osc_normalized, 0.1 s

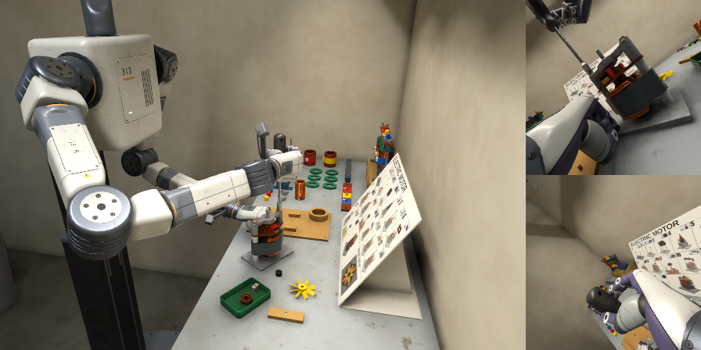R 494 63 317, -41 91 -12, 91 40 -7, 25, tips 16 24 125, 24 63 126, 9 64 126, -10 43 56, -22 41 51. L 465 91 18, 63 -11 -77, -76 13 -64, 0, tips 21 -44 80, 17 -48 125, 6 -44 74, -10 -41 66, -22 -39 60. Base. Camera 668 -846 644, -22 89 -39, 97 24 -1

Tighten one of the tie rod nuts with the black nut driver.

[-0.002, 0.001, 0.000, -0.002, -0.001, -0.083, 0.79, 0.000, 0.000, 0.000, 0.000, 0.000, 0.000, 0.000, 0.000, 0.000, 0.000, 0.000, 0.000, 0.000, 0.000, 0.000, 0.000, 0.000, 0.000, 0.000, 0.000, 0.000, 1.00, 0.000, 0.000, 0.000, 0.000, 0.000, 0.000, 0.000, 0.000, 0.000, 0.000, 0.000, 0.000, 0.000, 0.000, 0.000, 0.000, 0.000, 0.000]
